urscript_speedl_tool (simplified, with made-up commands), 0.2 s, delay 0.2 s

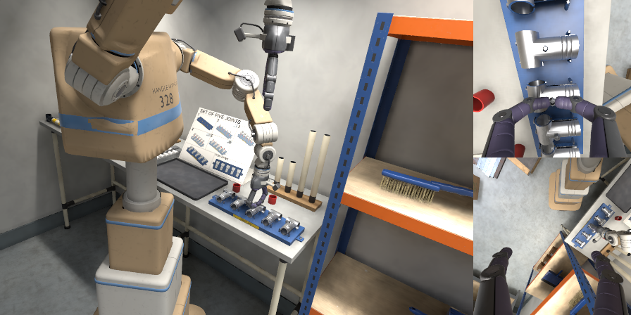R 82 130 674, 0 100 0, 6 0 100, 126, tips 0 -74 146, 0 74 147. L 142 624 998, 0 100 1, -65 0 -76, 5, tips 0 12 129, 0 -10 130. Base. Camera 670, 4 39 92, 99 -10 0

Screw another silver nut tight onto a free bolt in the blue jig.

right: speedl(in_tool([0.000, 0.000, 0.000, 0.00, 0.00, 0.00]), a=5)
right: rq_move(0)
right: set_thumb([0.000, 0.000, 0.000])
right: set_index([0.000, 0.000, 0.000])
left: speedl(in_tool([-0.002, 0.001, -0.006, -0.01, 0.01, -0.16]), a=5)
left: rq_move(250)
left: set_thumb([0.000, 0.021, 0.011])
left: set_index([0.000, -0.027, 0.010])
set_base([0.000, 0.000, 0.00])
